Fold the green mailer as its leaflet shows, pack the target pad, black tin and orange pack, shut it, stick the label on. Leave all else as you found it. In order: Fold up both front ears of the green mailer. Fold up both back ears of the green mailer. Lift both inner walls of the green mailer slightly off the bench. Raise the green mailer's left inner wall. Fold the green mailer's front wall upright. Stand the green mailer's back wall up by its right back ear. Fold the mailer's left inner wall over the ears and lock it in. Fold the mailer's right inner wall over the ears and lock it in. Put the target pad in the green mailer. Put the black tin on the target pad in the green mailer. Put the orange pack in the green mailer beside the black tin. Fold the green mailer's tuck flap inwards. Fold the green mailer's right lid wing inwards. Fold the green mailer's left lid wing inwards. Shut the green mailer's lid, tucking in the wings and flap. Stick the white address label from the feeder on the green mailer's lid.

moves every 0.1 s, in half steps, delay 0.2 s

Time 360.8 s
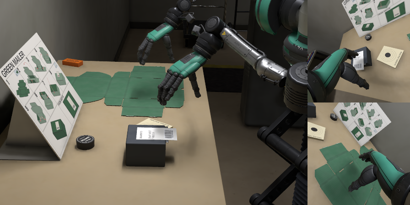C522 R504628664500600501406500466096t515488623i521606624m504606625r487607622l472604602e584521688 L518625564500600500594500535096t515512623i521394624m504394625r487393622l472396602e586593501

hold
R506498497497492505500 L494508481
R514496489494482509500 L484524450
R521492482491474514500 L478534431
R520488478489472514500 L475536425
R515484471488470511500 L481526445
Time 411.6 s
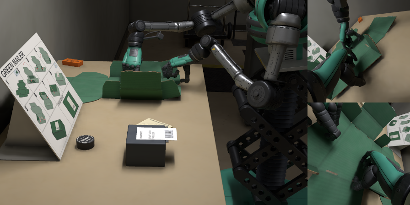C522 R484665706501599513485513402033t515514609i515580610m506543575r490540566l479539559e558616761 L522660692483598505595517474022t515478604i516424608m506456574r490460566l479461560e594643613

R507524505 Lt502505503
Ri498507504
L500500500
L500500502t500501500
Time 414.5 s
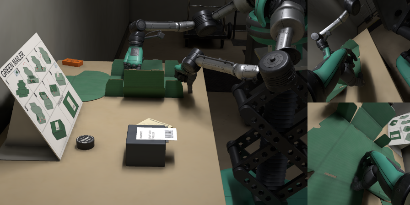C522 R485665710501599513486513402030t515514610i516574609m506543575r490540566l479539559e559617764 L535657667499596528503528404027t516482607i516424608m506456574r490460566l479461560e589606570

Ri499506504
Ri499507504
Ri498508504
Ri498509504
L496504501
Ri498510505
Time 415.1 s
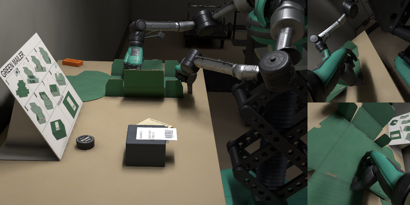C522 R485665710501599513486513402031t515514610i516577609m506543575r490540566l479539559e559616765 L536657667499596528502528404027t516482607i516424608m506456574r490460566l479461560e589606570

Ri498510505
Ri498511505
Ri498512505
L496500501
R503524504i498513505 L491500508
R503528504 L487500517500498500500
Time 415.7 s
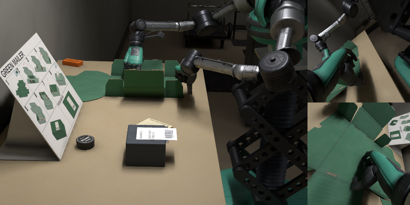C522 R486665711501599513486513402032t516514609i516577609m506543575r490540566l479539559e559616765 L535657667499596528502528404027t516482607i516424608m506456574r490460566l479461560e589607570

R505530503i498514505 L481498518
R505532503i497515505 L478498512498498500500
R505534503i497516505 L479494506
R507536503 L480486502498498498500
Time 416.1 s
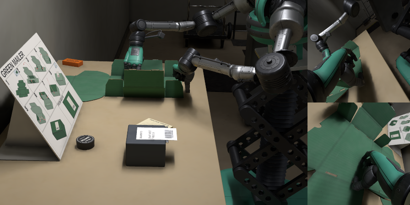C522 R486665711500599513486513402031t516514609i516577609m506543575r490540566l479539559e560617765 L532657670499596527503527404027t516482607i516424608m506456574r490460566l479461560e586609573

L480482502498500498500
Ri497517504 L480480502496500499500
Ri497518504 L478480500
L475480499496500501500
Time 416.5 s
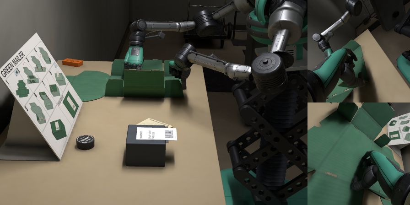C522 R486665711500599512485512402031t516514609i516577609m506543575r490540566l479539559e560617765 L529653671499597525504525403027t517482607i516424608m506456574r490460566l479461560e583610574

L473482499t498500500
Ri497518505 L474484501496500499500
L480492500t495500500
L487500498500502500500
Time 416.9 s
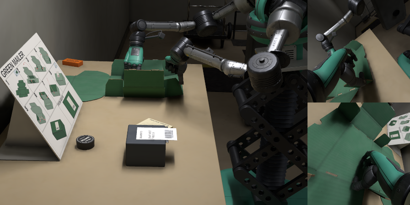C522 R486665711500599512485512402032t516514609i516578609m506543575r490540566l479539559e560617765 L525649671499597523505523403027t519482607i516424608m506456574r490460566l479461560e580609575

Lt494499500
Lt494499500
Ri497518504 L490504500t493499500
L480498500498502500500
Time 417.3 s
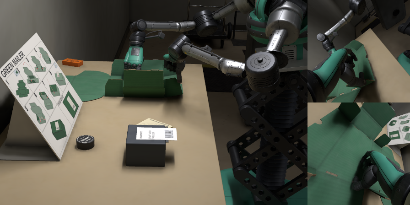C522 R486665711500599512485512402032t516514609i516578609m506543575r490540566l479539559e560617765 L525648671499597522504522403027t518482606i516424608m506456574r490460566l479461560e579609576

L469494500t493500500
L464494501498502498500
L462494501496502499500
Ri498515505 L462496501
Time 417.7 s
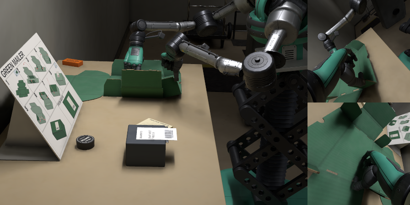C522 R485665711500599512485512402033t516514609i515581608m506543575r490540566l479539559e560617765 L521646671499598520504520402026t516482606i516424608m506456574r490460566l479461560e576610578

Ri498514505 L461500499498502500500
Ri498513505 L461504499498502500500
L463508499496502499500
Ri498512506 L461512499496500499500t496501500
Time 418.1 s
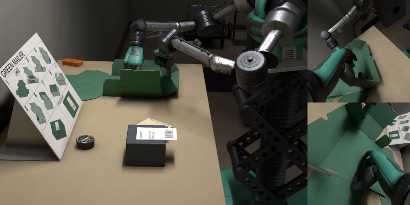C522 R485665711500599512485512402034t516514609i515581608m506543575r490540566l479539559e560617765 L514644671499598518504518402026t515482606i516424608m506456574r490460566l479461560e571610581

L461514499
Ri498511506 L464518501498502498500
L465520501t499501500
L465522501
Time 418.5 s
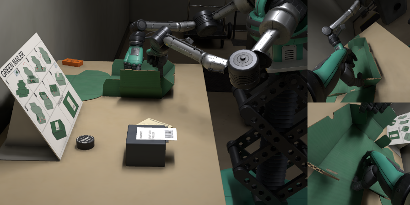C522 R485665710500599512485512402033t516514609i515580609m506543575r490540566l479539559e560617765 L507644671499599514504514401026t513482606i516424608m506456574r490460566l479461560e566611586

L469524500t501502500
Ri498511506 L482520500t502502501
L496514499
L512494500t503501501
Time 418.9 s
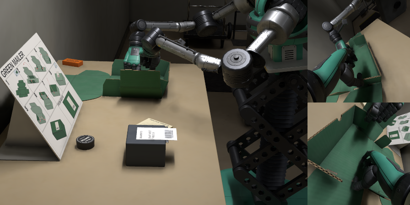C522 R485665710500599512485512402033t516514609i515580609m506543575r490540566l479539559e560617765 L501646671499599513504513401027t512482606i516424608m506456574r490460566l479461560e563611589

R509534504 L524474499t504501500
R509524506 L530460506
R509512506 L530456517502498500500t501500500
R507502505 L522470520502488500500t500499500
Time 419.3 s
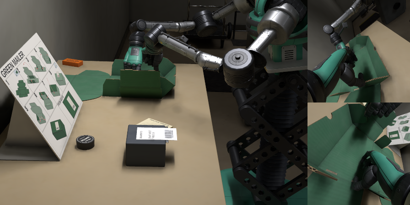C522 R485665710500599512485512402033t516514609i515580610m506543575r490540566l479539559e560617765 L506641672499599514503514401028t516483607i516424608m506456574r490460566l479461560e565610587

R503494504i499509503 L516488521502478500500
R489494504 L512498520502468502500e515494483
R475498507504496499500i500504500 L512500520503464504500
R471500510502496500500i500499499 L510500520505462503500
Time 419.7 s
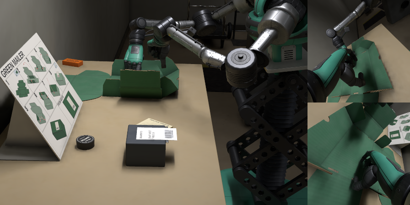C522 R485663712502599515486515402037t516514609i514589614m506543575r490540566l479539559e559616765 L510637676496599514519515403027t516482607i516424608m506456574r490460566l479461560e567609584

R475504509i500496498 L512502522504462501500
R487514507i501493497 L512502522502462502500
R496520503i501493498 L512502522503462504500
R500528502i501494499 L512502522503460504500
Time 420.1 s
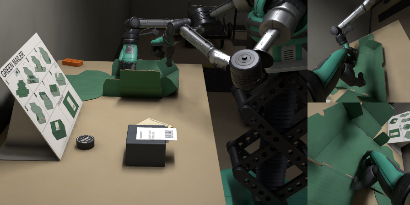C522 R480664713502599515488515402036t516514609i514585612m506543575r490540566l479539559e555613761 L512637681490598515545518413027t516482607i516424608m506456574r490460566l479461560e570610582

R501532504i501495500 L511502522503460504500
R504530507 L507502523502462502500
L507502525502462502500
R504526511i500499504 L507502525503460504500
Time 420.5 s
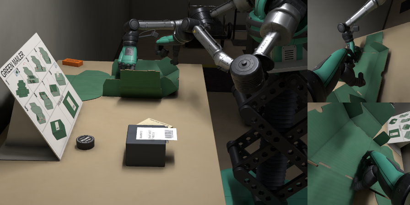C522 R479665712501599513488513402033t515514610i516580607m506543575r490540566l479539559e556613760 L514637685484598513568521430027t516482607i516424608m506456574r490460566l479461560e571616586

L509502523503460504500
Ri499499505 L509502523503462504500
Ri499500506 L507502525503462504500
L507502525502462502500
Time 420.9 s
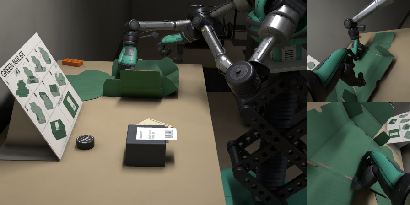C522 R479665712501599513488513402033t515514609i516579607m506543575r490540566l479539559e556613760 L516637690478597510583524450027t516482607i516424608m506456574r490460566l479461560e570622594

Ri499501506 L507502523502462502500
Ri499502506 L507502525502462502500
L507502523500464502500
Ri499503506 L503502514500478502500
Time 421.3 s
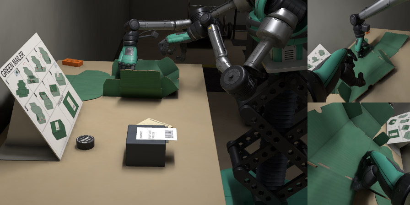C522 R479665712500599513488512402032t515514609i516578609m506543575r490540566l479539559e556613760 L518637695474596506594527480027t516482607i516424608m506456574r490460566l479461560e569631610

L497502507500492500500
Ri499503505
Ri499504505
hold
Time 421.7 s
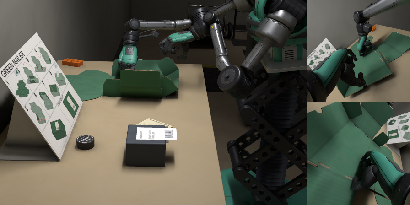C522 R479665712500599512488512402032t515514609i515579610m506543575r490540566l479539559e556613760 L519637697473596503596528490027t516482607i516424608m506456574r490460566l479461560e569632616

Ri499505505
hold
Ri499505505 L494502501
Ri499506505
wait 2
Ri499506505 Lt500500501i500499502m500500501
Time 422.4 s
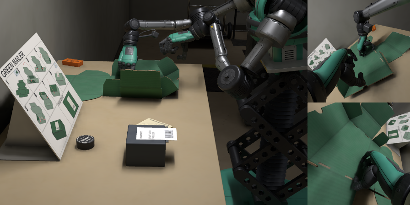C522 R480665712500599512488512401033t515514609i515579610m506543575r490540566l479539559e556613761 L519637697473596503596528490027t516482607i516424608m506456574r490460566l479461560e569632616

Ri499507505 Lt501504508i500493510m500499512r500501505l500500501
Lt501514515i502482516m499491531r499498525l501503513
Lt499524515i503477513m498462546r496473550l499491538
Lt500524508i505483506m498441536r497442547l494458546
Lt499514501m499457517r499443526l491438527
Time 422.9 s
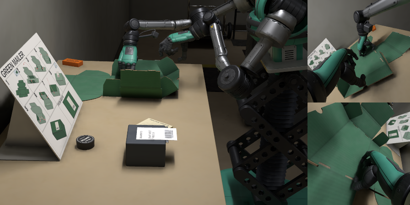C522 R480665712500599512488512401033t515514609i515580610m506543575r490540566l479539559e556613761 L519637697473596503596528490057t517497623i517404624m505445609r489457597l480464578e569632616

Lt499506498i502496499m500476501r501467506l495451504
Ri498507505 Lm500489499r501485498l499474493
Lr500491498l501490496
Ri498508504 Lt499501500l500495497
